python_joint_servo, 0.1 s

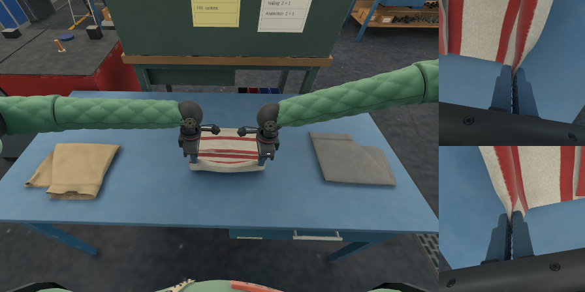R joints 94 43 -122 122 82 -65 -10, 584 -156 890, -9 0 -100, 100 -2 -9, 5. L joints 75 41 -97 119 76 -82 -12, 595 95 890, -9 1 -100, -100 1 9, 4. Torso joints 766. Base. Head 0 50. Camera 141 0 1520, 64 0 -77, 0 -100 0
right.servo_j([1.648, 0.756, -2.125, 2.130, 1.425, -1.131, -0.180])
right.gripper.move(0.005)
left.servo_j([1.302, 0.720, -1.701, 2.076, 1.320, -1.425, -0.201])
left.gripper.move(0.004)
torso.move(0.766)
base.move(0.000, 0.000, 0.000)
head.move(0.001, 0.872)

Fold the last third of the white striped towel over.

right.servo_j([1.661, 0.749, -2.103, 2.088, 1.509, -1.155, -0.243])
right.gripper.move(0.004)
left.servo_j([1.329, 0.710, -1.691, 2.034, 1.392, -1.439, -0.243])
left.gripper.move(0.000)
torso.move(0.767)
